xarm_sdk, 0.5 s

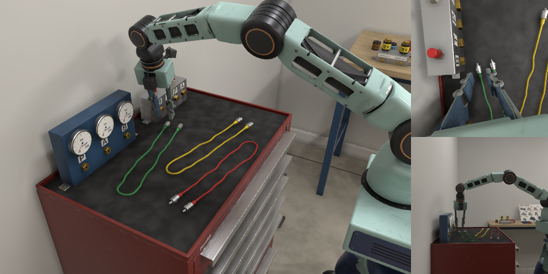R 698 -67 67, 4 -25 -97, -98 -18 1, 32. Base. Camera 100 759 646, 40 -73 -55, -88 -48 0
arm.set_servo_cartesian([697.7, -66.7, 66.8, 179.3, -14.8, -79.2])
arm.set_gripper_position(199)
base.move(0.0, 0.0, 0.0)

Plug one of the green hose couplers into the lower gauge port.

arm.set_servo_cartesian([699.8, -68.5, 54.1, 179.6, -16.3, -79.1])
arm.set_gripper_position(174)
base.move(-0.2, 0.0, 0.0)
